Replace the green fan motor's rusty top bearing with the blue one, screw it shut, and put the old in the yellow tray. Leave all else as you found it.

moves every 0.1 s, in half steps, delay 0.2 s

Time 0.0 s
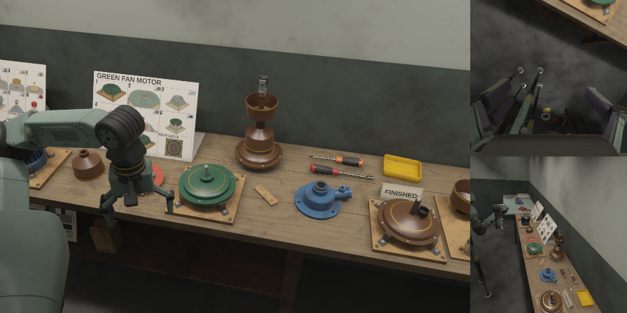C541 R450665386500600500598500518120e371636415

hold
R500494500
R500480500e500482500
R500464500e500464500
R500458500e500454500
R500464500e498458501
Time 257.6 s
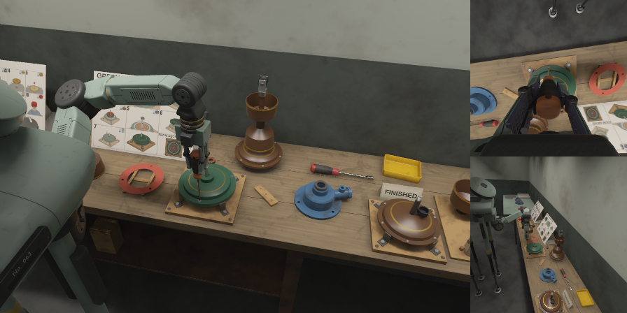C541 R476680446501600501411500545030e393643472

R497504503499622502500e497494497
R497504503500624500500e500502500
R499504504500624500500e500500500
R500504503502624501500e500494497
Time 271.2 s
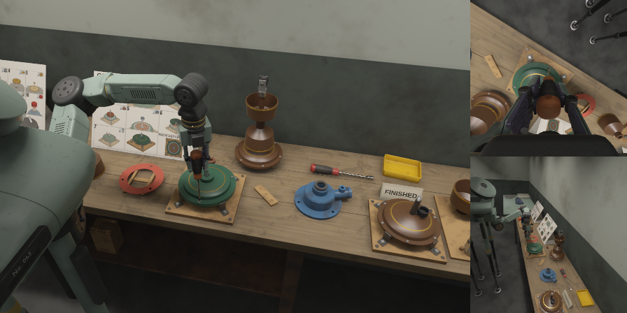C541 R477680446500600500402500480030e392640471

R497504500500620500500e497502500
R497504500500622500500e496500499
R497504503499622502500e499504502
R497504503500618500500e496500499
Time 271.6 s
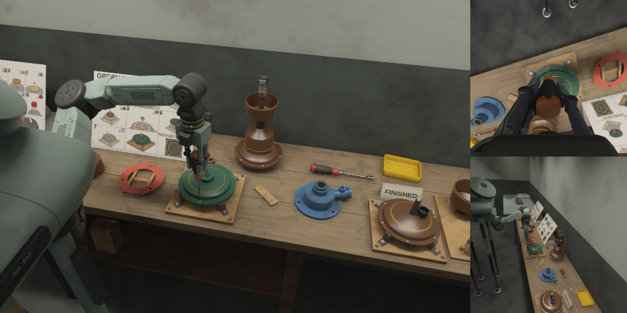C541 R476680447500600500420500559030e393643472

R497504503500620500500e499504502
R499504502500620500500e500500500
R500504503502618501500e501498498
R500504503500618500500e503502500
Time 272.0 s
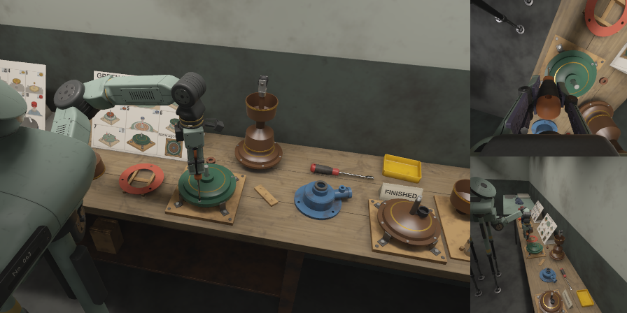C541 R476680447501600500490500600030e392643472

R502504504500620500500e500500500
R502504504500620500500e504502501
R503504503500622500500e503498500
R503502503500618500500e501496498
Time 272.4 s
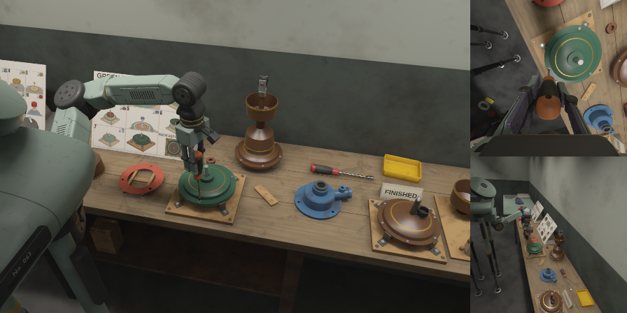C541 R476680448500600499567500574030e392643472

R503502503500618500500e504502501
R503502500501622498500e501498498
R503502500501620498500e506506502
R504502498501620498500e504502501
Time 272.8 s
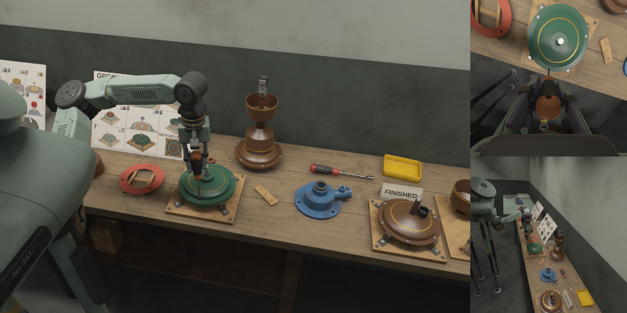C541 R476680448500600499600500500030e393643472

R504502498500610500500e507508503
R503502500500574500500
R500502500501528498500
hold
